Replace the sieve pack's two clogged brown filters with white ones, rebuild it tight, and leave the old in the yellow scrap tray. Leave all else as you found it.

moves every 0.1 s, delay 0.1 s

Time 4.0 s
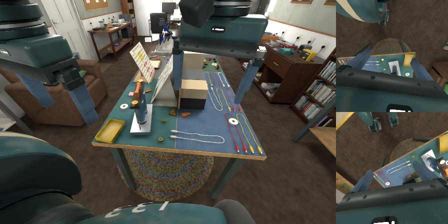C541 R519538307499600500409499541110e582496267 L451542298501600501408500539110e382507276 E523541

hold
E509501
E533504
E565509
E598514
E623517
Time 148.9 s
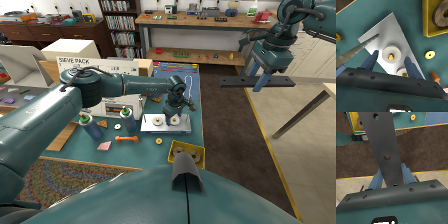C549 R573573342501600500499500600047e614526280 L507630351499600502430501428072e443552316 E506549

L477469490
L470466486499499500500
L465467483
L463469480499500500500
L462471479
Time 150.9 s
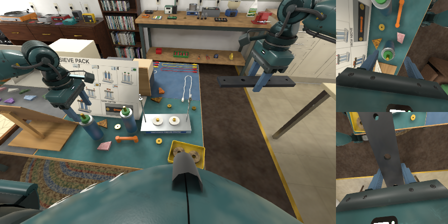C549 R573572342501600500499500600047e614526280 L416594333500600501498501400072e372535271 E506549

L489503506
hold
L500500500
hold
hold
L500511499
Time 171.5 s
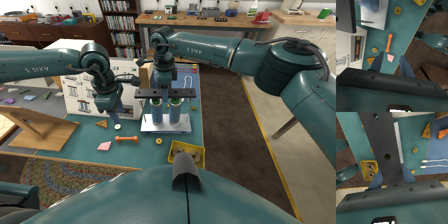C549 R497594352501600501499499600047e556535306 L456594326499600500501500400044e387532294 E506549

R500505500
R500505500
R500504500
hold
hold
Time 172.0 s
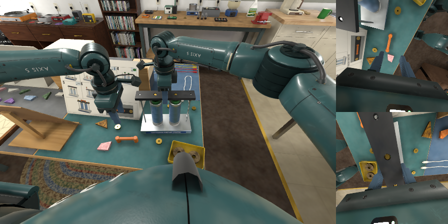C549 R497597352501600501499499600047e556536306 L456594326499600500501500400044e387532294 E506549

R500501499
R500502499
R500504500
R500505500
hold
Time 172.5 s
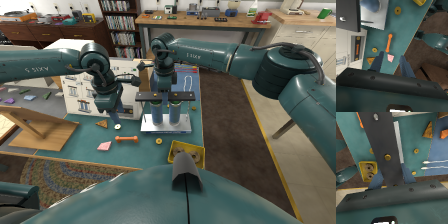C549 R497599352501600501499499600047e556537306 L456594326499600500501500400044e387532294 E506549

hold
hold
R500501500
R500503500
R500503500
R500503500
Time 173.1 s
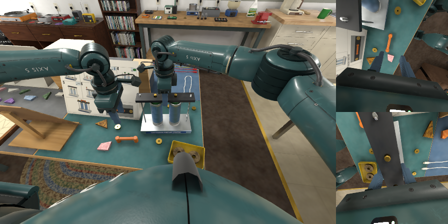C549 R497600352501600501499499600047e556537306 L456594326499600500501500400044e387532294 E506549

hold
hold
R500501500500501500521
hold
R500501500500500500500
hold
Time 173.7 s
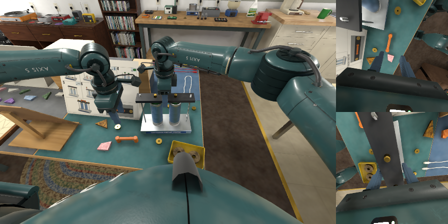C549 R497600352501600501500499600063e556538306 L456594326499600500501500400044e387532294 E506549

hold
hold
R500497500 L496508505500495500500
R500493500 L491518509500489500500
R500489500 L487524513500485500500
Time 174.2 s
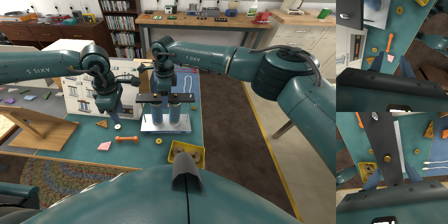C549 R497599352501600501500499600068e556537306 L454597328499600500509500400044e387534294 E506549

R500485500 L487526514500482500500
R500481500 L487527514500481500500
R501478498500499500476 L487526514501481500500
R505479492500496500500 L487525514501481500500
R509483483500493500500 L487524513500481501500
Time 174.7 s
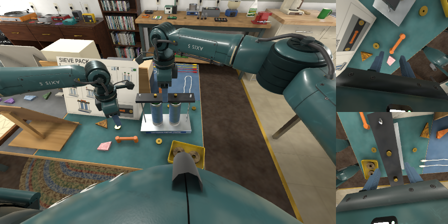C549 R498589351501600501497499600058e558532306 L447612336499600500543500410044e386540293 E506549

R508491469500488500500 L488524512500482501500
R503500459500484500500 L488524513501482500500
R495513458499483500500 L487525514501481500500
R488525464499483499500 L487525514501481500500
R486534473499482499500 L487526514501482500500
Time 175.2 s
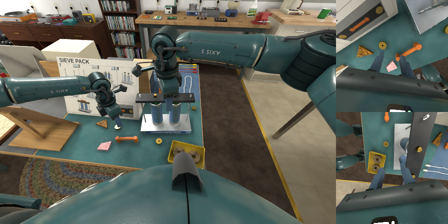C549 R497592331501600501470499595044e567532306 L440626343499600500572501430044e387545294 E506549

R485538479499482500500 L487526514500483500500e506507505
R486541485500482500500 L490522511500486500500
R488543491500482500500 L493515507501491500500
R489546495500482500500 L496508503501495500500
R491547499500483500500
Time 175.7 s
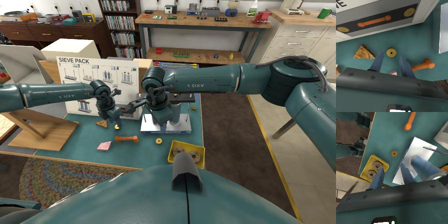C549 R490615324501600501439500579044e561544306 L435635348499600500585501448044e390549296 E506549

R494547503500484501500
R497544505500485501500 L500500500
R500535506500488500500
R501523505500492500500
R501512503
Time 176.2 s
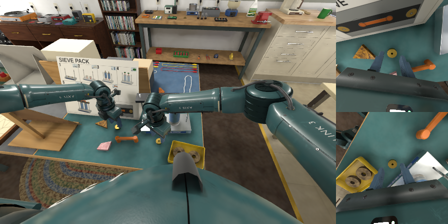C549 R489635326501600501421500562044e556555304 L435636348499600500585501448044e390549296 E506549

hold
hold
hold
hold
R500509500 L501509500
R500518500 L501517500
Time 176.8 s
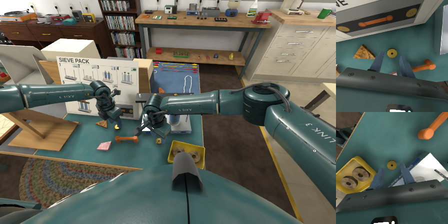C549 R489638326500600501421500561044e555557304 L435637348499600500585501448044e390549296 E506549

R500519500 L500517500
R500514500 L499512501
R500507500 L500507500
hold
L500500500
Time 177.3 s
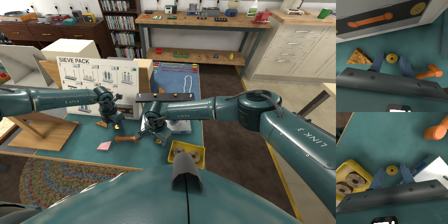C549 R489644326501600501421500561044e554560303 L435643348499600500585501448044e392552297 E506549

R500500499500500500473 L500499500500500500474
hold
R500500500 L500500500
hold
hold
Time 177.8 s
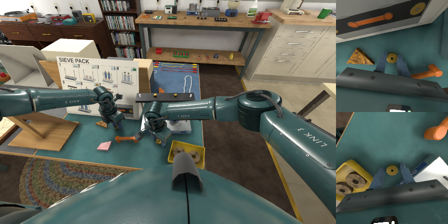C549 R489644326501600501421500561044e554560303 L435643348499600500585501448027e392552297 E506549

hold
hold
hold
hold
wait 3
R500496500 L500496500
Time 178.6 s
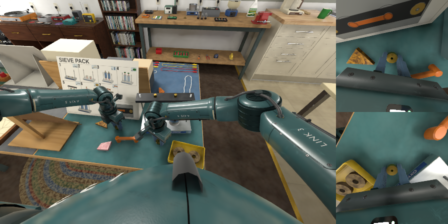C549 R489644326501600501421500561029e554560303 L435643348499600500585501448027e392552297 E506549

R500490500 L500489500500499500500
R504477499 L503476497500494500500
R509466498 L505464494500489500500
R515459498500501500500 L508456493500485500500
R520456498 L510454491499482500500
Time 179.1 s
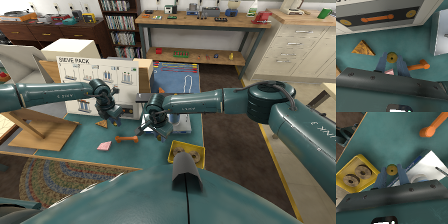C549 R493630326500600501421500562029e561552305 L437628346499600501592501461027e388546294 E506549

R522454500499502500500 L512456491499481500500
R522454502 L514457493500481500500
R522456505500501499500e513486500 L516459495500482500500e502483503
R523457509500501499500e522473497 L518461496499482500500
R525459514500502500500 L521462499499481500500
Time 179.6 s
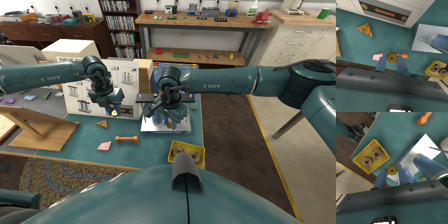C549 R505606327501600501423500564029e574539304 L445605342499600500600501496027e387538294 E506549

R525461519 L524463501500481500500
R525465525499501500500 L528466505500482500500
R525470531499501500500 L532470509500482500500
R524478536500501500500 L537477515500482500500
R521486537 L538484519500483500500
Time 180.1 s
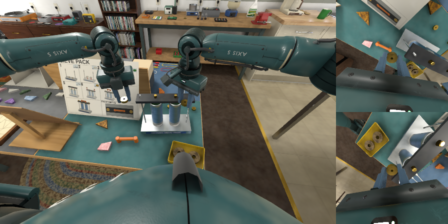C549 R518589342500600500425500566029e581530302 L462588346499600500595501531027e398532304 E506549

R516494530 L531493517500487500500
R510500521500500500500 L521500513501491500500
R504502511 L511503507
hold
R500500500 L500500500500500499500
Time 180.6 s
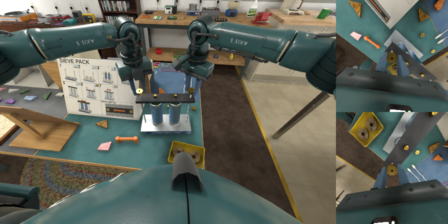C549 R523588352500600500425500566029e579530303 L472587351499600501590501544027e408531309 E506549

hold
L500500500500500500500
L500500500
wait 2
R500501500 L499500500
R499503500 L498500501
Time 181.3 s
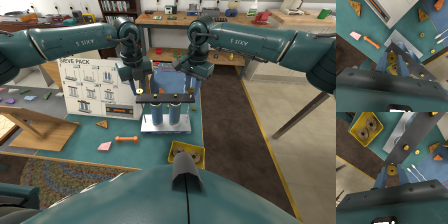C549 R523588352500600500425500566029e579530303 L472587351499600501590500544027e408532309 E506549

R499505500 L498502502
R499505500 L499504501
R500505500 L500505500
R500505500 L500505500
R500505500 L500505500
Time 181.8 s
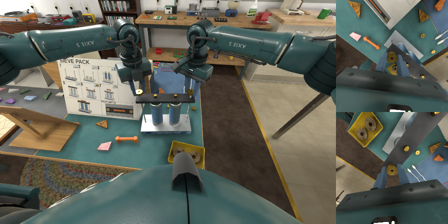C549 R523590352500600500425500566029e579532303 L471588352499600501590500544027e408532309 E506549

R500505500 L500505500
R500506500 L500505500
R500505500 L500505500
R500504500 L500504500
Le499497499
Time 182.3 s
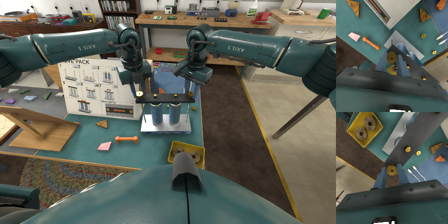C549 R523593352501600500425500566029e579533303 L471591352499600501590500544027e408534310 E506549

hold
hold
hold
R499502501500523500500 L499501500500522500500
R499502501501545500500 L499501500500544500500
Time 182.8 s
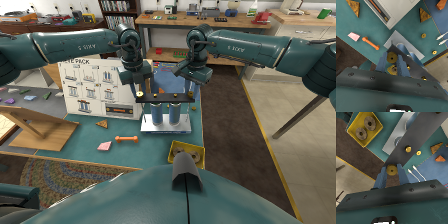C549 R523592352501600500428500569029e579533303 L471591352499600501591500541027e408532310 E506549

R499502500501553500500 L499501500500553500500
R499502500500554500500e499497500 L499501500500554500500
R499502500501554500500 L499501500500554501500
R499502500501554500500 L499501500500554501500
R499502500501554500500 L499501501500554500500e500499500
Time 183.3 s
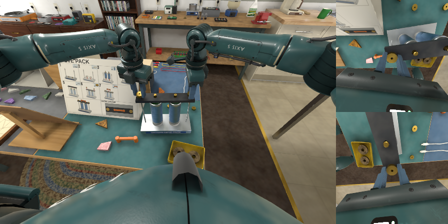C549 R523592352501600500518500598029e579531303 L471591352499600501584501446027e408534310 E506549

R499502500501554500500 L499501501500553501500
R499502500501554500500 L499501501501553501500
R499502500500554500500 L498501501500553500500
R499502499500554500500 L498501501500553501500
R499502499501554500500e498495501 L498501501501554501500
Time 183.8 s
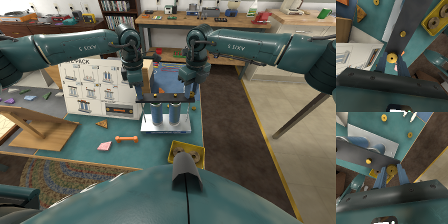C549 R523592353500600500593499537029e579531303 L471591352499600501499501400027e408534310 E506549

R499502499500553500500 L499501501501553501500
R499502499500554500500 L499501501501553501500e500499500
R499502499500554500500 L499501501501553501500
R498502499500554500500 L499501501500554501500
R498502499500554500500 L499501502500554500500
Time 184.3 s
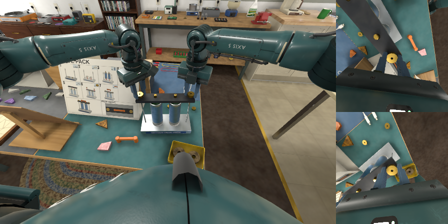C549 R524593352501600501581500441029e578528303 L471591351499600501415500447027e408535310 E506549

R498502499500554500500 L499501502500553500500
R498502499500554500500 L499501502501553501500e500499500
R498502500500554500500 L499501502501553500500
R498502500500553501500 L499501502500553500500
R498502500501550501500 L499501502500550501500
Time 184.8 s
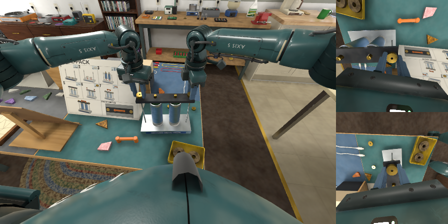C549 R524593353501600500494500400029e578527303 L471591352500600501410499544027e407535310 E506549

R498502500501532500500 L500501501501531501500
R498502500500512500500 L500501501501511500500
hold
hold
R500500500
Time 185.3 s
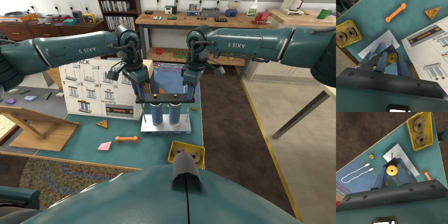C549 R524593352501600500457500410029e578526303 L471591351500600501433499574027e407536309 E506549

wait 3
R499500501500500500510 L499501501500499500510
R499501500500500500509 L499501501500499500509
R499502500
hold
L501500500
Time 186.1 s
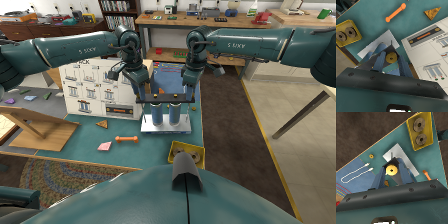C549 R523594352501600500457500410038e578527303 L471592352500600501432499573036e407536309 E506549

hold
R500500500500498500500 L500500500500499500500
R500500500500481500500 L500500500500482500500
R500500500500460500500 L500500500500460500500
R500500500500449500500 L500500500500448500500
